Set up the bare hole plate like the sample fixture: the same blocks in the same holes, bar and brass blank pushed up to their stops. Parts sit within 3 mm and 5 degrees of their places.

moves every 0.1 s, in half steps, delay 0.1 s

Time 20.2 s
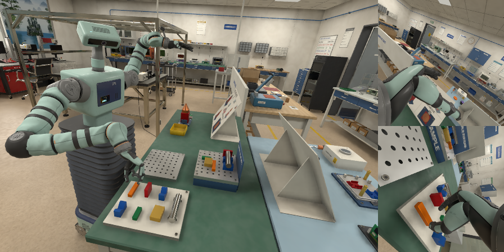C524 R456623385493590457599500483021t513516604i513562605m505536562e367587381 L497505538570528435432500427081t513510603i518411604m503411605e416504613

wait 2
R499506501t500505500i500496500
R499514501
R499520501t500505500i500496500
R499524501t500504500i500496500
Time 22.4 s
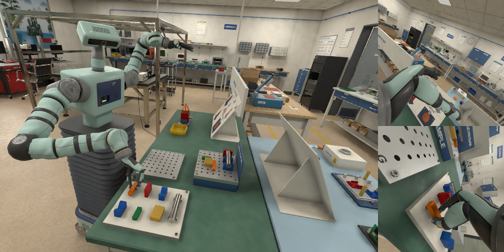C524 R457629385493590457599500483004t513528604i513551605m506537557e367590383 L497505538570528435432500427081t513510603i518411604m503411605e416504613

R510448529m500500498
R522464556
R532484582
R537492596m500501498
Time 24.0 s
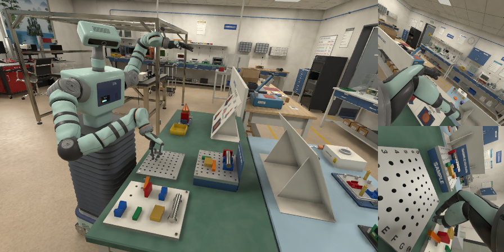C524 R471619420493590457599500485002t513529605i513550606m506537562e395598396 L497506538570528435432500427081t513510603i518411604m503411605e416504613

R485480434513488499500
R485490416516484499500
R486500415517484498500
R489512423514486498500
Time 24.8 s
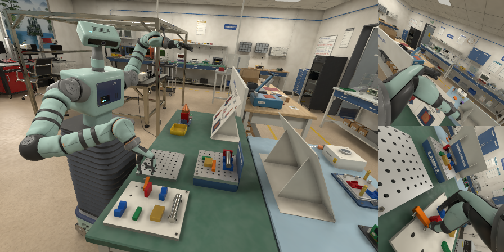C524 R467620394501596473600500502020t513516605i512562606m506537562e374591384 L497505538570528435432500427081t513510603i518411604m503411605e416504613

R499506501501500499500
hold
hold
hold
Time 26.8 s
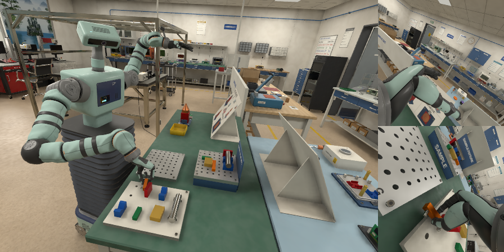C524 R467632394501597474600500502004t513526604i515547606m506537557e372597387 L497505538570528435432500427081t513510603i518411604m503411605e416504613

R499484501
R499474501
R499466501500502500500m500500498
R500452508500514500500
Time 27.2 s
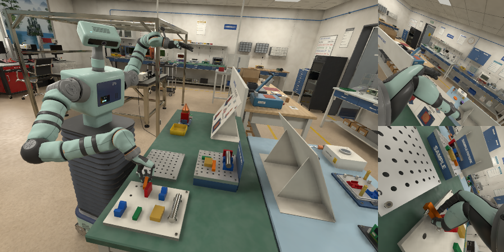C524 R467629394501597474600500502004t513526604i514547606m506537555e373595386 L497505538570528435432500427081t513510603i518411604m503411605e416504613

R501444521500526500500
R500454541499534501500
R501470559499536501500
R502484569500536500500
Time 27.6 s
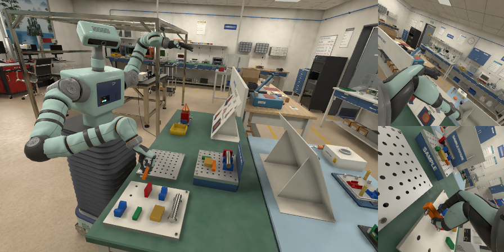C524 R467619398496597475599500485004t513526604i514547606m506537553e379593386 L497505538570528435432500427081t513510603i518411604m503411605e416504613

R503492574500536500500e565528541
R503498574500538500500
R502504569500538500500
R501518559499534501500
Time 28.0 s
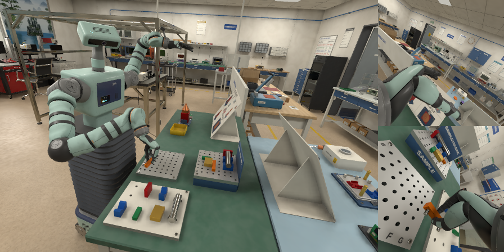C524 R468618414490597477591499458004t513526604i514547606m506537553e392598394 L497506538570528435432500427081t513510603i518411604m503411605e416504613

R501534548499532501500
R499536528500524500500
R498532510500512500500
R496524501
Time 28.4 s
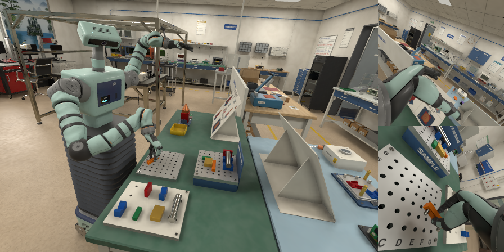C524 R469624424484597479578500438004t513526604i514547606m506537553e400605404 L497506538570528435432500427081t513510603i518411604m503411605e416504613

R497514500
R497506500
R497502500
hold
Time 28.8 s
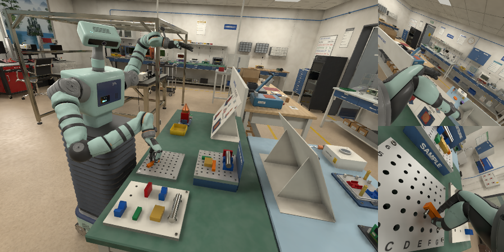C524 R468629424484597480577500437004t513526604i514547606m506537553e399606405 L497505538570528435432500427081t513510603i518411604m503411605e416504613

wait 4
R497498500
hold
Rt503511497m500501499
hold
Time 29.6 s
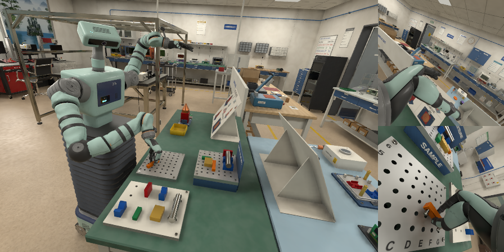C524 R468629424484597480578500437004t513526604i514547606m506537553e399606405 L497505538570528435432500427081t513510603i518411604m503411605e416504613

hold
R499498499499502499500
R499504499496504498500
R499506499494504497500
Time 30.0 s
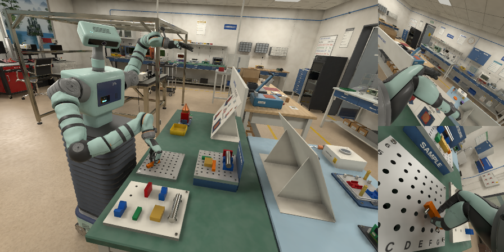C524 R468629424484596479577499436004t515526604i514547606m506538552e399606405 L497505538570528435432500427081t513510603i518411604m503411605e416504613

R499506499
R497504500
hold
Rt500511497
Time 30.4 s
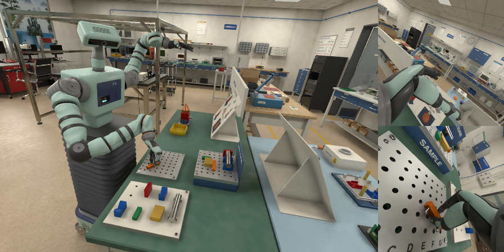C524 R469631424485596477576496435004t515526604i514548606m506538552e399606405 L497505538570528435432500427081t513510603i518411604m503411605e416504613

hold
hold
Rt500505499i500494498
R497498500501500499500t501500500i500499500
R497498500503500497500t500499500i500501500
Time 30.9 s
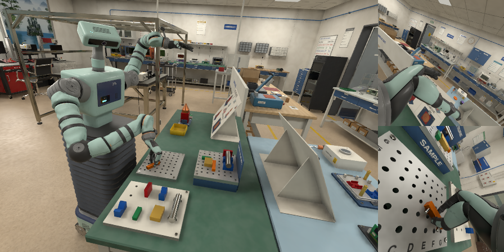C524 R468631424485596477576497435004t514526604i514548606m506538552e399606405 L497506538570528435432500427081t513510603i518411604m503411605e416504613

R497496500503500497500t501498500i501501500
R497494500503500497500t500498500i500502500
R499492499503500497500t500497500i500503500
R499482499t499492500i499511499m500499504
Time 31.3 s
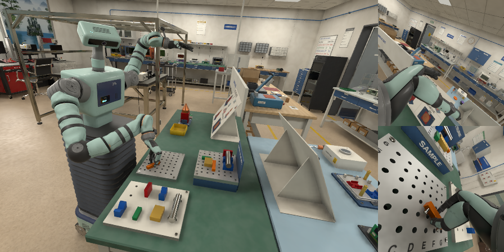C524 R468631424487597479576497435008t514524604i514550606m506538552e398606404 L497505538570528435432500427081t513510603i518411604m503411605e416504613

R497470500t499487500i499515499
R497466500503492497500t499483500i499518499m500499507
R497466500507484496500t500482500i500518500
R496474498512478492500t500483500i500517500m499500505
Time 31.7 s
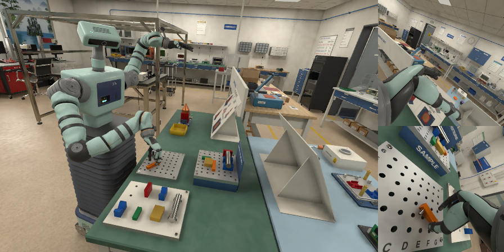C524 R468626424489597481578497437026t513512605i513565605m506537557e398605403 L497506538570528435432500427081t513510603i518411604m503411605e416504613

R494482497514472492500t500485499i500516499
R496484496516468491500t499489498i500513498
R497484497517466492500m500500501
R497484497519466494500t500497499
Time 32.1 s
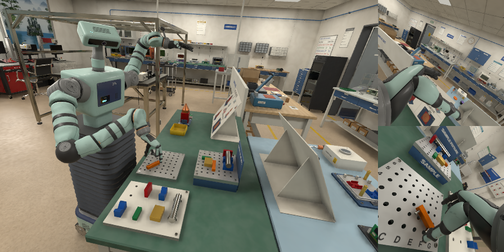C524 R468622424497599489589497454056t513492604i513586605m505536562e392601396 L497505538570528435432500427081t513510603i518411604m503411605e416504613

R497486497519468494500
R500486497517468495500
R499486496519468496500
R499486496520468498500
